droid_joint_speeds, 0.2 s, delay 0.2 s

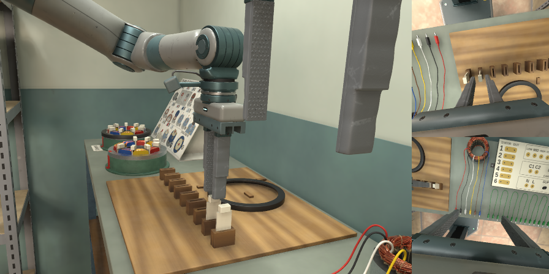R joints 81 51 -78 130 -92 97 -102, 467 -235 286, 0 0 -100, 0 -100 0, 128. L joints 62 26 -83 106 65 -92 -101, 528 74 101, -1 0 -100, -1 100 0, 30. Torso joints 832. Base. Camera 286 -477 331, 36 91 -21, 93 -37 3

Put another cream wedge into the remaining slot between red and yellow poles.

[0.00, 0.00, 0.00, 0.00, 0.00, 0.00, 0.00, 0.00, -0.01, -0.01, 0.00, -0.03, 0.00, 0.01, -0.01, 1.00, 0.000, 0.000, 0.000, 0.00]
